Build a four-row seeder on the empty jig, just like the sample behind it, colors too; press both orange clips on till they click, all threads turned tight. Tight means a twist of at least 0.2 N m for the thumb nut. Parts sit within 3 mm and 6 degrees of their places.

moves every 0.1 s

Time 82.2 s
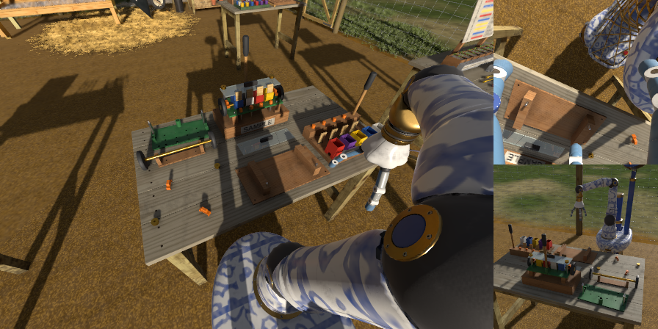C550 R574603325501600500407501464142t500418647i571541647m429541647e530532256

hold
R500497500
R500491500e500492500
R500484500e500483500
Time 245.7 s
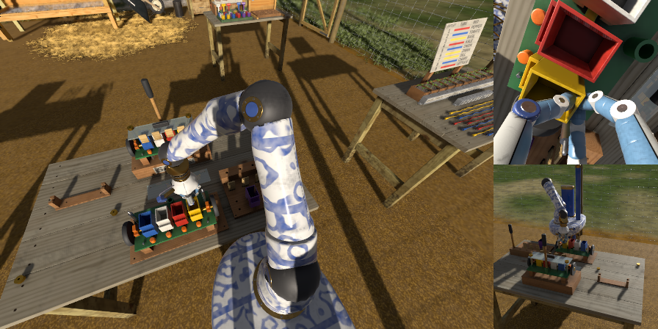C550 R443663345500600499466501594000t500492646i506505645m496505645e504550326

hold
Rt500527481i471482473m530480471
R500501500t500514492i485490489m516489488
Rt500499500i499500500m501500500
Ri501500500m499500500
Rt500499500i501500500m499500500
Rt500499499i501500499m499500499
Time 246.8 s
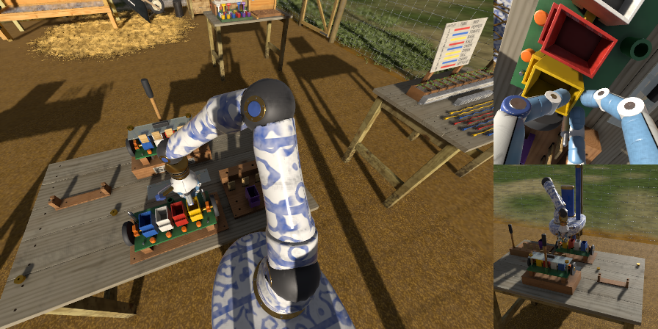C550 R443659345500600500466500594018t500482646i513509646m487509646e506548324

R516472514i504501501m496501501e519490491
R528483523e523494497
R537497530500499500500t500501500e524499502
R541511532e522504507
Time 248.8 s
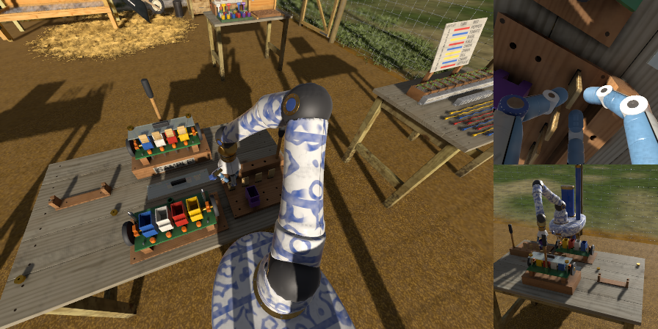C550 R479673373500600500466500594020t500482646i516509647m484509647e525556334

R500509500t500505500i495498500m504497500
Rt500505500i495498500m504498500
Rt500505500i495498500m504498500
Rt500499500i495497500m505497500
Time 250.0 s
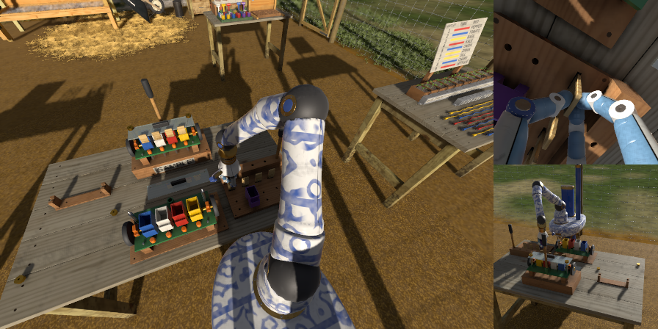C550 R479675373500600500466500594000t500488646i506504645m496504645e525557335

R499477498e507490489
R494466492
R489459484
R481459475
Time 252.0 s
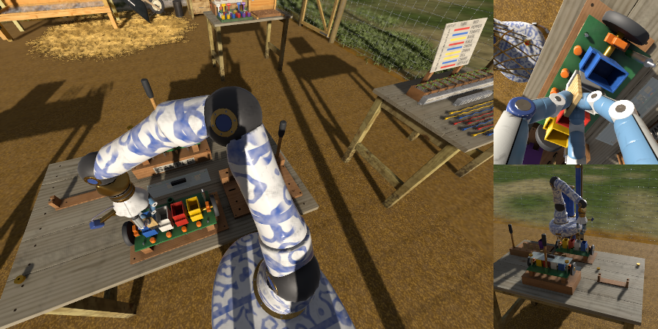C550 R414645317501600500465500594000t500489645i505504645m496504645e489548316

R477506498
R487504499
hold
hold
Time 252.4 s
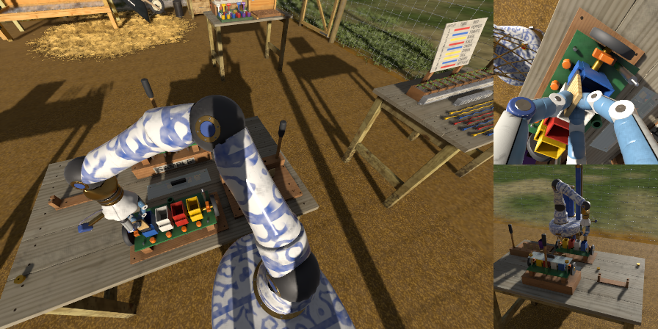C550 R408646316500600500465500594000t500489645i505504645m496504645e483552317

hold
R500500501
R500501502
R500503503501500501500
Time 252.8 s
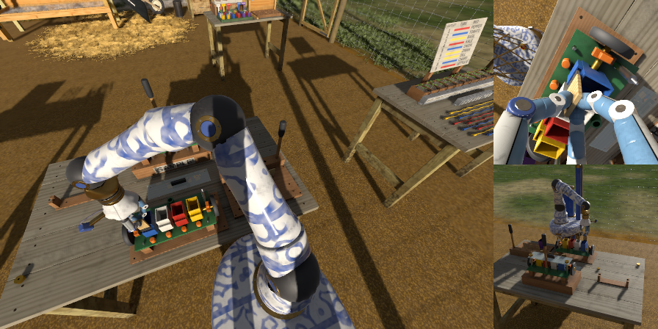C550 R408647317499600500465500594000t500489645i505504645m496504645e483552317

R500505503
R500505502
R500505501
R500505500
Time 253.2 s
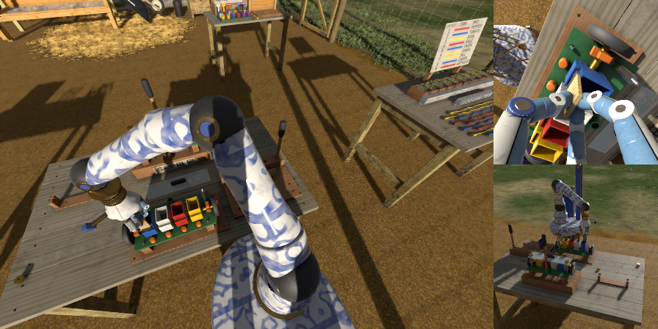C550 R408649317499600501465499594000t500489645i505504645m496504645e483552317

R501506500
R500506500
R500505500
R500505500
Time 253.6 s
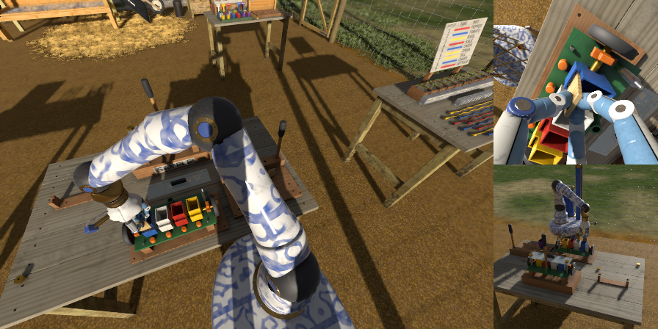C550 R408651317499600501465499594000t500489645i505504645m496504645e482553318

R501505500
R500505500
R500505500
R500505500
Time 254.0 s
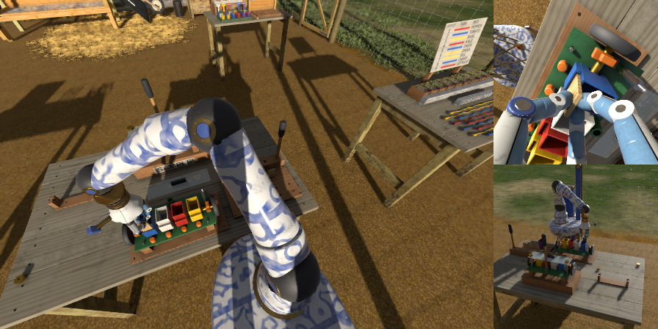C550 R408654317499600501465499594000t500489645i505504645m496504645e482554318

R500505500
R500505500
R500505500
R500505500
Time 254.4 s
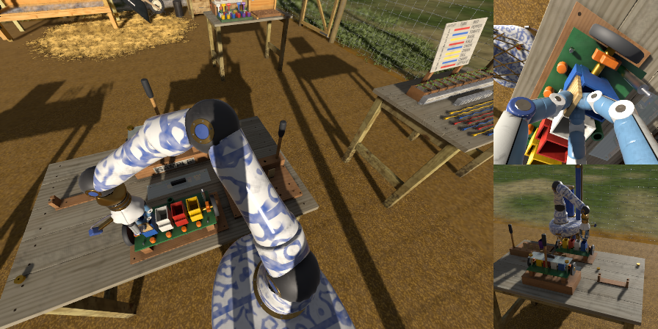C550 R408656317499600501465499594000t500489645i505504645m496504645e481555319

R500505500
hold
R501501500
hold
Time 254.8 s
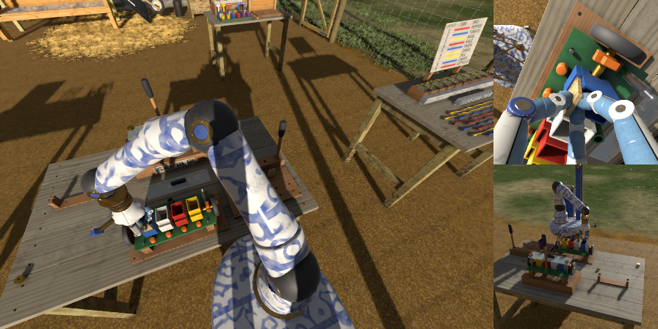C550 R408657317499600501465499594000t500489645i505504645m496504645e480555319

hold
R500500500t500520488i476485480m523485480
Rt500506497i492495495m508495495
Rt500499500i501500500m499500500
R500500500t500499500i501501500m499501500
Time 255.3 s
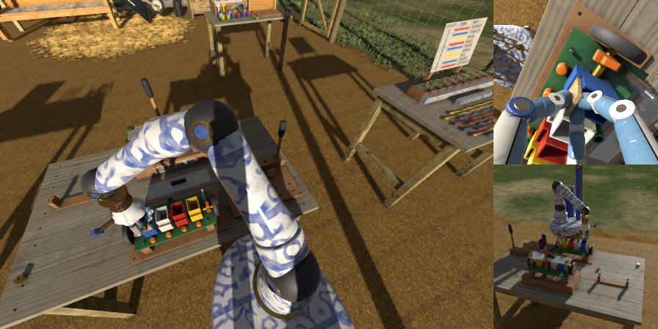C550 R408657317499600501465499594003t500487646i506505646m495505646e480555319

Rt500499500i501501500m499501500
R500498500t500499499i501501499m499501499
R501489500t500494500i507503500m493503500
R503480502t500492499i508504500m491504500
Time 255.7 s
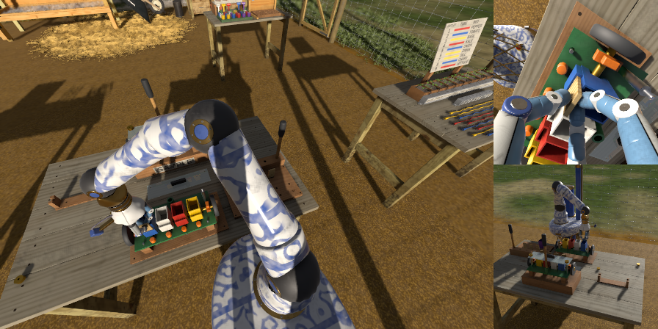C550 R408656317499600501465499594009t500484646i509506645m492506645e481554318

R513478510t500493500i508503501m491504501e518489501
R524481520t500498501i505502501
R534488528t500502501
R539494532
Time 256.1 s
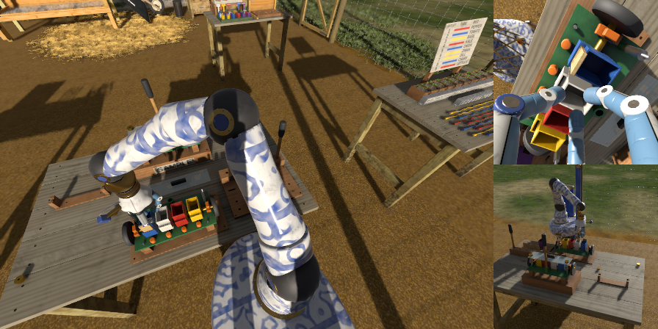C550 R417648325498600501465498594024t500479647i516510646m484510646e491549318

R541499534m499500500
R541500534e531494505
R541501534
R541502534
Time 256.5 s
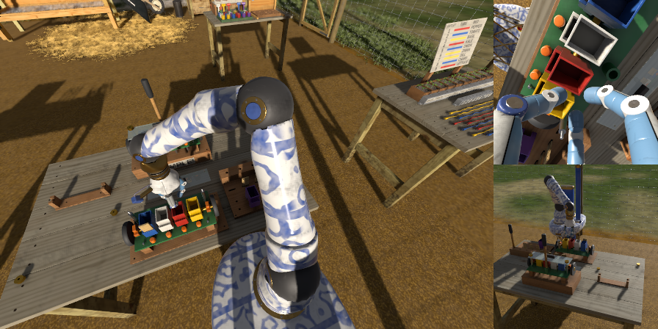C550 R434648339498600501465498594023t500480647i517510646m483510646e504545320

R541505534
R542507533
R542508532
R542510530e523503507
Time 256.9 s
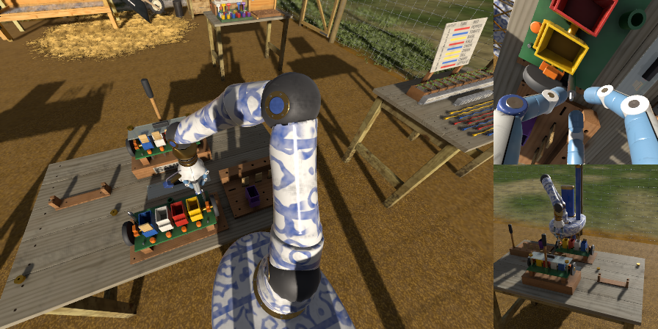C550 R452650352498600501465498594023t500480647i517510646m483510646e515544320

R542512530500501499500
R542514529
R542516527
R543518526
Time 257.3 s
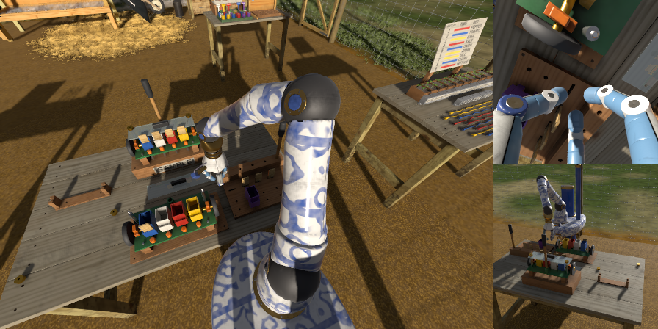C550 R470656365499600501465499594023t500480647i517510646m483510646e524547324

R542519526e522512511
R541519525
R536517521500500500500
R529514517
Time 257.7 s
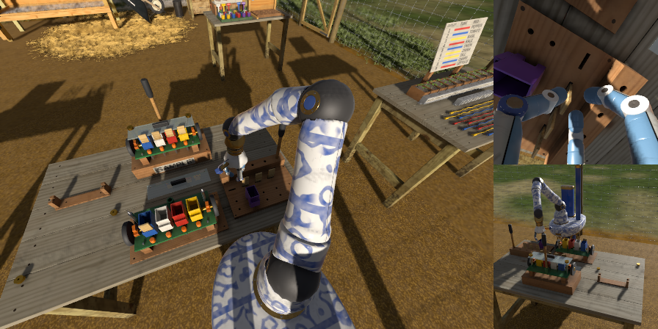C550 R487664374499600500465499594023t500480647i517510646m483510646e533552328

R523511513
R517508510
R510504506
hold
